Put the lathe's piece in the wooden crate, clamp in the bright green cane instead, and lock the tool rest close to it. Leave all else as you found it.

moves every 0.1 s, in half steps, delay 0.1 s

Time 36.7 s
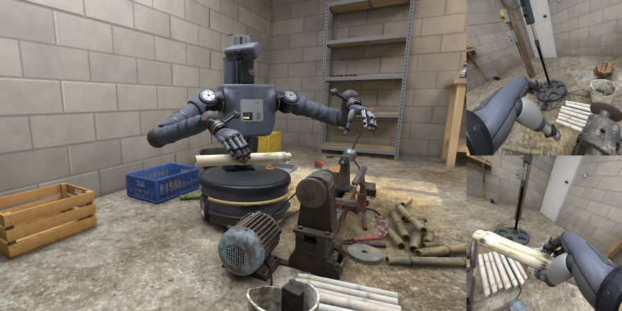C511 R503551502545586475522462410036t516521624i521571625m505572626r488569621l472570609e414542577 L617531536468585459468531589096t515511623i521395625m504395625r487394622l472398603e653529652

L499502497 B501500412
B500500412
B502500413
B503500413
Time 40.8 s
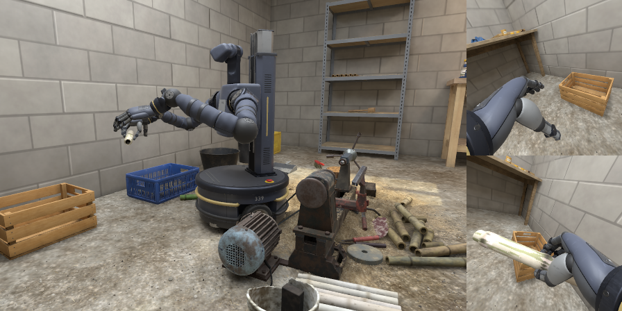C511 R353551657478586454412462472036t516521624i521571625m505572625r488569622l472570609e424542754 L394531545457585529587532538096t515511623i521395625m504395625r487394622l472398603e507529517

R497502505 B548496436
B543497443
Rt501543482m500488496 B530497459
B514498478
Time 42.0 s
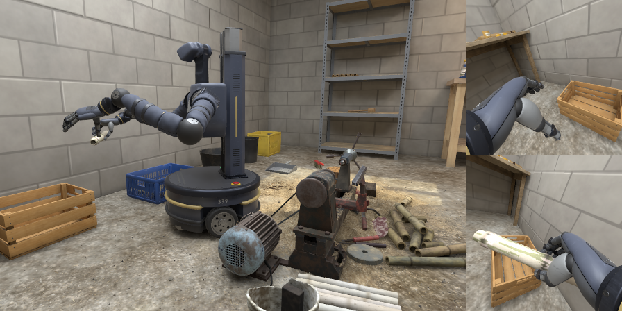C511 R310551653476586455411462475035t515521624i520571625m504572625r487569622l472570609e385542747 L347531540458585531588531534096t515511623i521395625m504395625r487394622l472398603e459529508

L501500498 B567503570
B567503570
B565503569
B562503566
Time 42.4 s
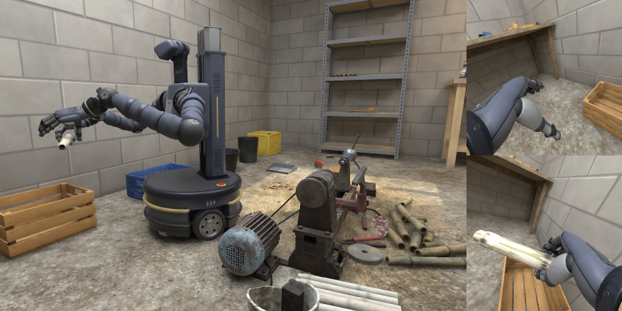C511 R285551611486586451418463458035t515521624i520571625m504572625r487569622l472570609e339542718 L345531507453585522580531552096t515511623i521395625m504395625r487394622l472398603e461529499

B557503560
B550502553
B541502544
B531501534
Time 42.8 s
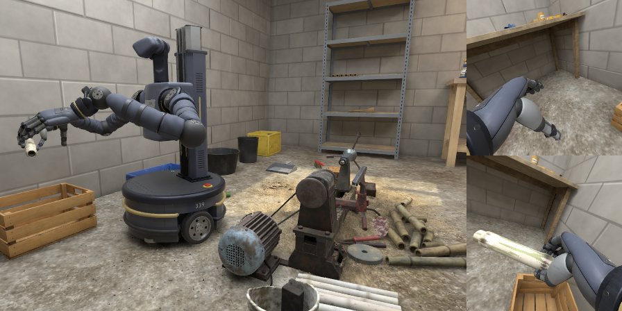C511 R271551570495586449426463444035t515521624i520571625m504572625r487569622l472570609e305542685 L348531479450585513569531565096t515511623i521395625m504395625r487394622l472398603e464529492

R501496503 L499498502 B521501522
B510500510
R500498504 L499498502
hold
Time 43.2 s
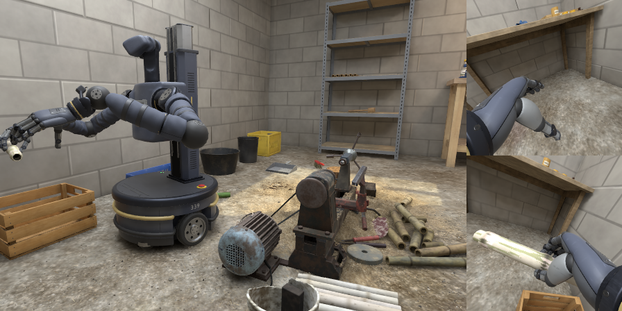C511 R268551553499586449431463438035t515521624i520571625m504572625r487569622l472570609e293542670 L351531468449585509564531570096t515511623i521395625m504395625r487394622l472398603e466529489

R499498502
hold
hold
hold
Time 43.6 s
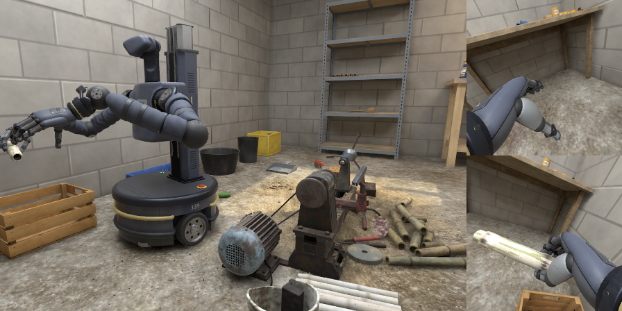C511 R268551554499586449431462438035t515521624i520571625m504572625r487569622l472570609e293542671 L351531468449585509564531570096t515511623i521395625m504395625r487394622l472398603e466529489

hold
R498504508499506497500
R496512516498514495500
R493526528499526488500
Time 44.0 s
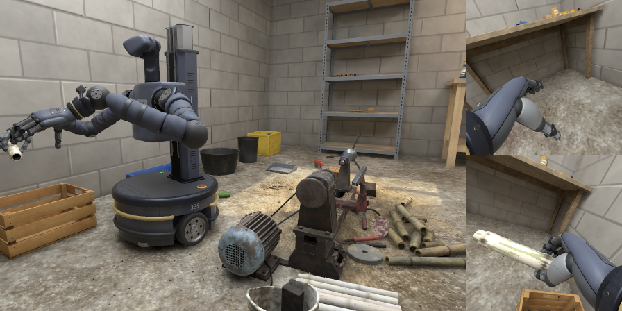C511 R267552555498586449428463441035t515521624i520571625m504572625r487569622l472570609e294542671 L351531468449585509564531570096t515511623i521395625m504395625r487394622l472398603e466529489

R490536538499536484500
R488540543498544481500
R488544547496546480500
R487546549496548480500
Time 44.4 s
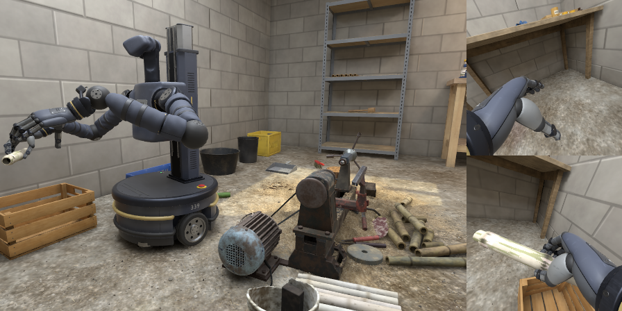C511 R265560563494585448411472464035t515521624i520571625m504572625r487569622l472570609e298547674 L351531468449585509564531570096t515511623i521395625m504395625r487394622l472398603e466529489

R487546549497548479500
R487546549497548479500t500543482l501497500
R487546549499548479500e520522501
R487546549499548479500
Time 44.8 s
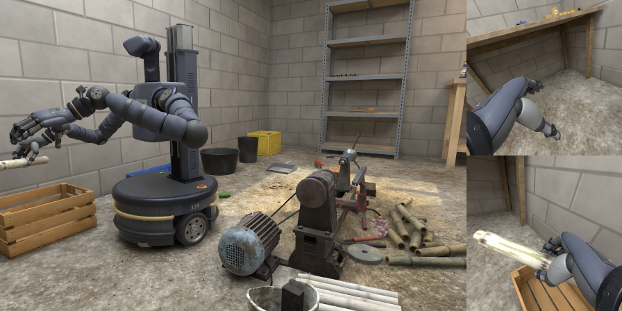C511 R262570574489585449401487499035t515521624i520571625m504572625r487569622l472570609e304554676 L351531468449585509564531570096t515511623i521395625m504395625r487394622l472398603e466529489

R487546549499548479500
R487548549497546479500
R485546548497546479500
R485546548499548479500
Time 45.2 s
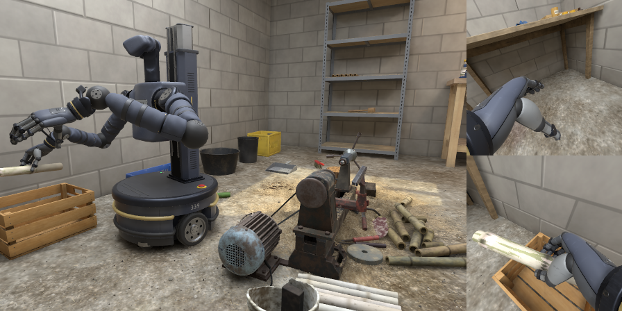C511 R259581585485586452406503534035t515521624i520571625m504572625r487570622l472570609e309559676 L351531468449585509564531570096t515511623i521395625m504395625r487394622l472398603e466529489

R488544547499548479500e515520487
R488544547496548480500e512518488
R485544548496548480500e513518487
R486544547498544481500
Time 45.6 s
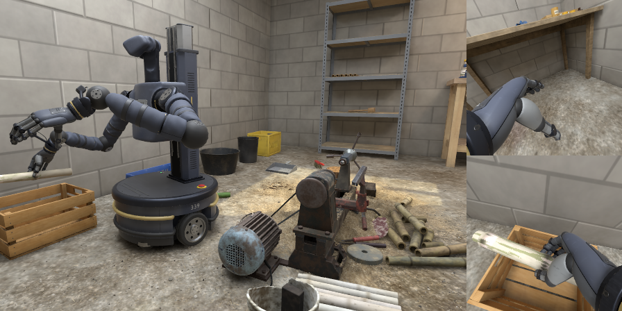C511 R256591595481588456425517564035t515521624i520571625m504572625r487570622l472570609e312564673 L351531468449585509564531570096t515511623i521395625m504395625r487394622l472398603e466529489

R488538541500540482500
R492528530500530487500
R493516519500518491500
R497506510500508496500
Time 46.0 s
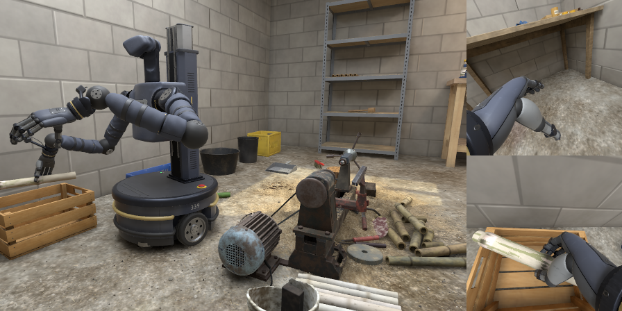C511 R254598603481589460447525581035t515521624i520571625m504572625r487570622l472570609e315567670 L351531468449585509564531570096t515511623i521395625m504395625r487394622l472398603e466529489

hold
hold
R500500500500500500500
R500502500
R501512498
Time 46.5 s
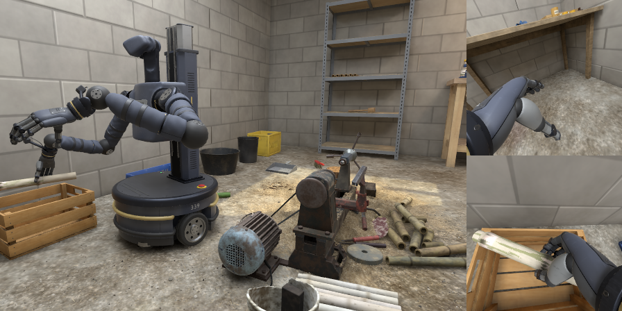C511 R253599604481590460449526582035t515521624i520571625m504572625r487570622l472570609e315567670 L351531468449585509564531570096t515511623i521395625m504395625r487394622l472398603e466529489

R502526496500502500500
R504550497
R504570496500502500500e519514498
R504588496500502500500e521514495
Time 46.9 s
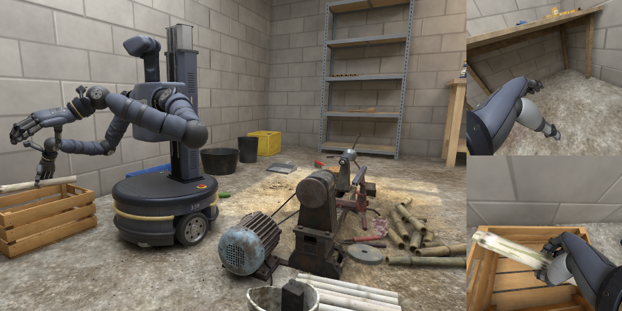C511 R254605604481590460450526583035t515521624i520571625m504572625r487570622l472570609e317569669 L351531468449585509564531570096t515511623i521395625m504395625r487394622l472398603e466529489

R503596499e522516491
R502598501e521518488
R500598500e520516483
R500598500e518516478
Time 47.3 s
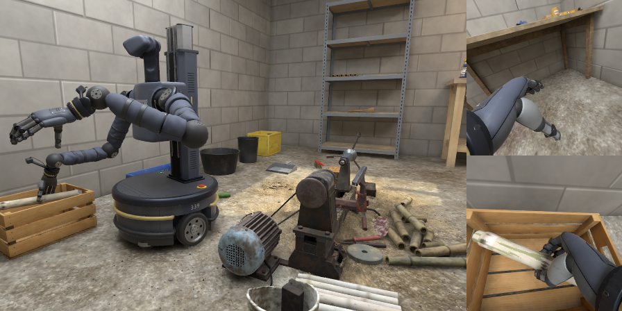C511 R254625603480590460451526583035t515521624i520571625m504572625r487570622l472570609e322573667 L351531468449585509564531570096t515511623i521395625m504395625r487394622l472398603e466529489

R502598501e513514473
R500594500e511514470
R500584500e508512466
R500566500e504508469
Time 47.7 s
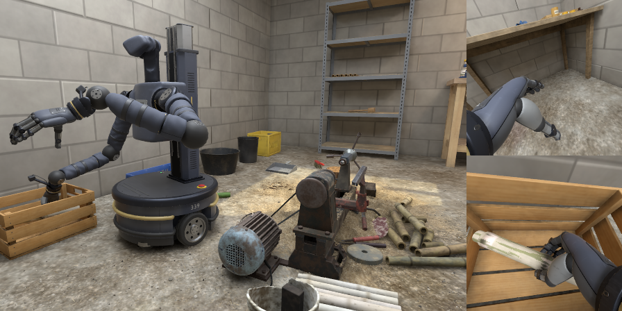C511 R254647603480590460451526583035t515521624i520571625m504572625r487570622l472570609e325576661 L351531468449585509564531570096t515511623i521395625m504395625r487394622l472398603e466529489

R500550500e502504474
R500534500
R500522500
R500514500
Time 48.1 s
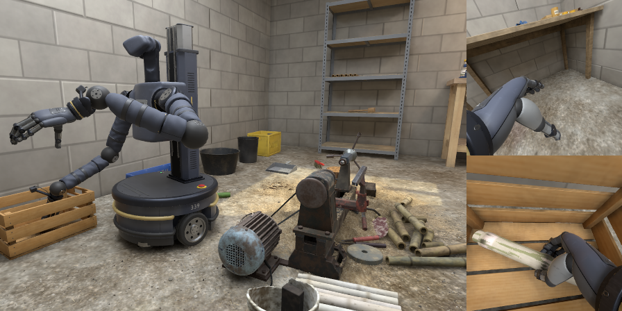C511 R254659603480590460451526583035t515521624i520571625m504572625r487570622l472570609e326577655 L351531468449585509564531570096t515511623i521395625m504395625r487394622l472398603e466529489

R500508500
R500502500
hold
Rt502543482i500478493l500497500
hold
R500502500t501533489i500483495m501491497r500496499l500498500
R502502501t500512498i499494499m500497499r500499500l500499500
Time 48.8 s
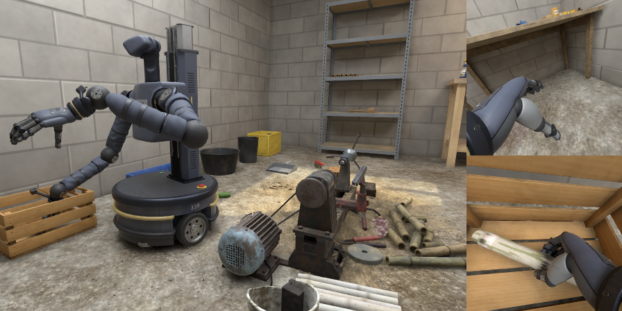C511 R254661603480590460451526583036t515521624i521571625m504572625r487570622l472570609e326577654 L351531468449585509564531570096t515511623i521395625m504395625r487394622l472398603e466529489

Rt500499500i499501500m500501500r500501500l500501500
R504502502t499498500i499502500m500502500r500502500l500502500
Rt499498499i500503500m500503500r500504500l500504500
R503500504t499497499i500504500m500504500r500505500l500505500
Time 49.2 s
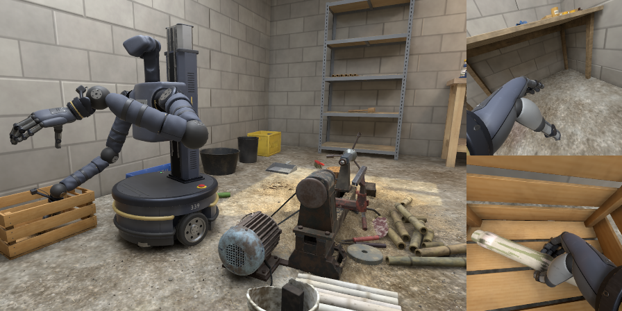C511 R255661603480590460451526583041t515518625i520573626m504574625r487571622l472572609e326577654 L351531468449585509564531570096t515511623i521395625m504395625r487394622l472398603e466529489

Rt500489499i500511500m500511500r500510500l500513500
R502496501t500487500i500514500m500514500r500518500l501516500
R500490500t500491501m500509500r500518500
R502478501r500519499
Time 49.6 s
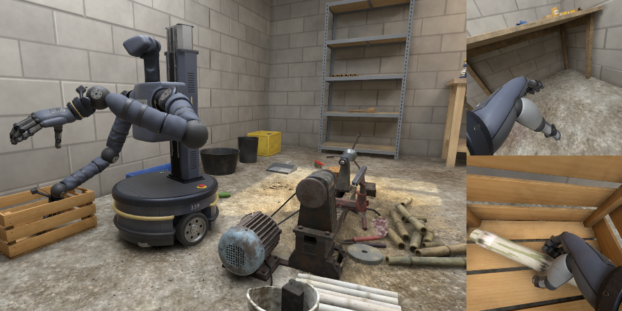C511 R255661603480590461451526583065t515506624i520586626m504587625r488583621l472588609e326577655 L351531468449585509564531570096t515511623i521395625m504395625r487394622l472398603e466529489

R500462500r500510499l500501500
R498438499t500501500i501500500r500499500
R500420500r500493501e492490538
R500406500e488486538
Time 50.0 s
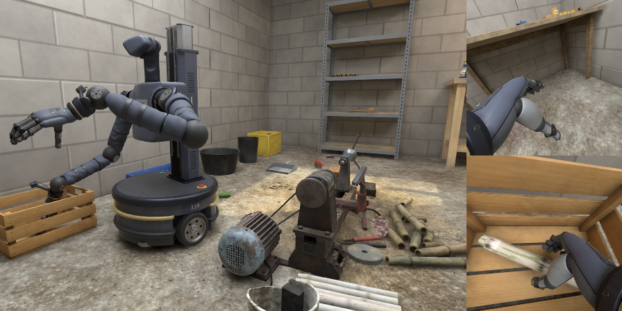C511 R255650604480590461451526583068t515505625i521588626m504588625r488594621l473591609e326577659 L351531468449585509564531570096t515511623i521395625m504395625r487394622l472398603e466529489

R498398499e486484533
R500394500e484482528
R501394498e481482524
R506398496501498503500e482484518
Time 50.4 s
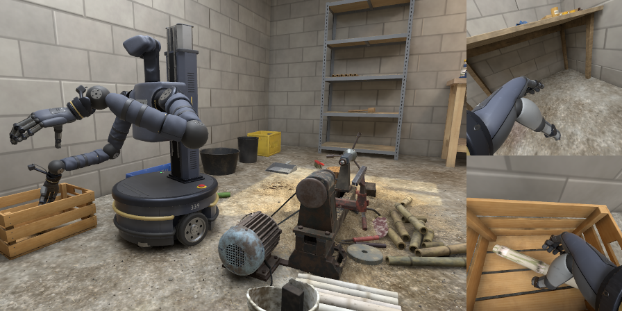C511 R255628604480590461451526583068t515505625i521588626m504588625r488589622l473591609e323573667 L351531468449585509564531570096t515511623i521395625m504395625r487394622l472398603e466529489

R515408492502492505500e485486517
R534426486504482509500
R553446475509472513500
R571464466513462518500
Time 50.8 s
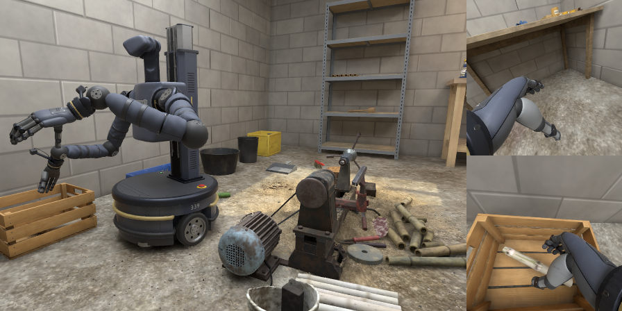C511 R261610601479590461442521579068t515505625i521588626m504588625r488589622l473591609e321570671 L351531468449585509564531570096t515511623i521395625m504395625r487394622l472398603e466529489

R582474460516456521500
R587478460515454523500e505496513
R587478460515456523500e502496510
R583480463514458521500e501500503
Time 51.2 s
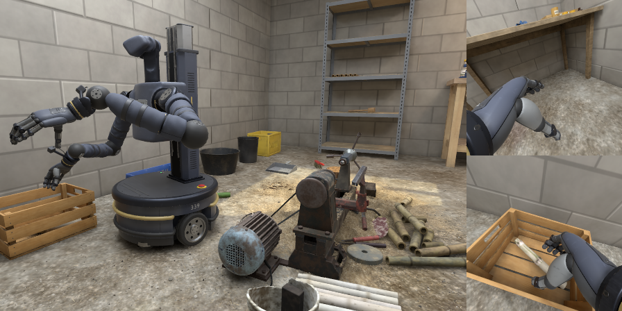C511 R278604593476590465418501557068t515505625i521588626m504588625r488589622l473591609e322570674 L351531468449585509564531570096t515511623i521395625m504395625r487394622l472398603e466529489

R575482466513462520500e503502499
R555488474509470513500e501502498
R536492482504480509500
R515496492503490504500
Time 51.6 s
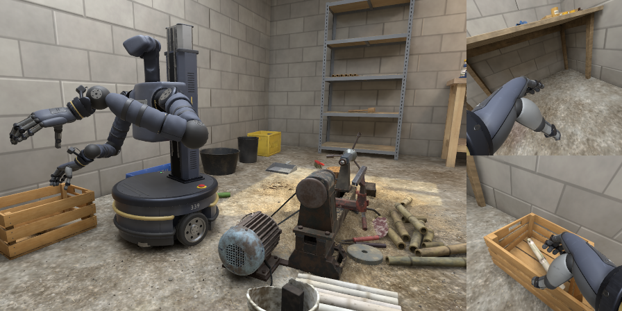C511 R292600587474590466407486534068t515505625i521588626m504588625r488589622l473591609e322570674 L351531468449585509564531570096t515511623i521395625m504395625r487394622l472398603e466529489

R504498497
R500500500
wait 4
R497500501
hold
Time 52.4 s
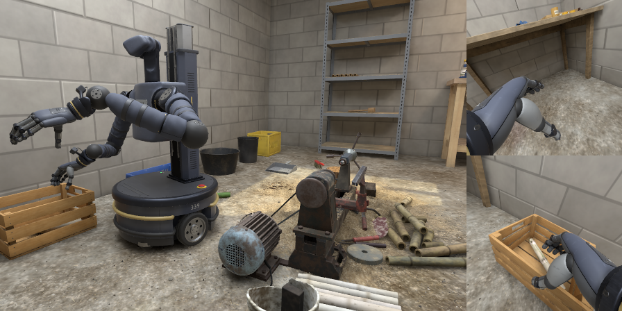C511 R293600586474590466406485532068t515505625i521588626m504588625r488589622l473591609e322570674 L351531468449585509564531570096t515511623i521395625m504395625r487394622l472398603e466529489

hold
hold
B496500495
B484500482
L499498502 B469501463
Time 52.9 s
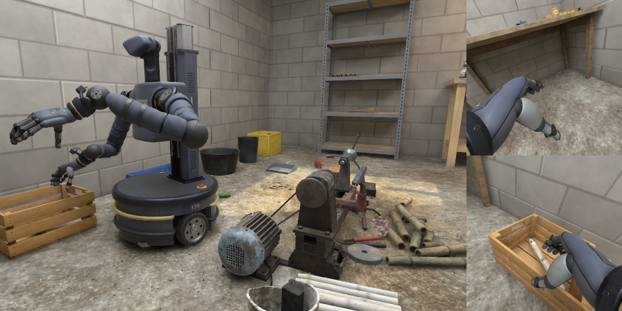C511 R293600587474590466407485532068t515505625i521588626m504588625r488589622l473591609e323570675 L351531468449585509565531570096t515511623i521395625m504395625r487394622l472398603e466529489

R501498503 B457502446
L498498504 B452503439
B453503443
B461502454
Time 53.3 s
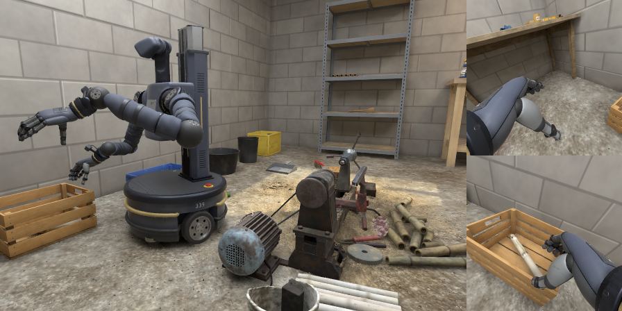C511 R303600614469590470412485545068t515505625i521588626m504588625r488589622l473591609e345570697 L344531489450585516573531560096t515511623i521395625m504395625r487394622l472398603e460529493

R500500500 B475501471
L500502496 B489501488
R499502497 L502502496 B491501493
B482501487
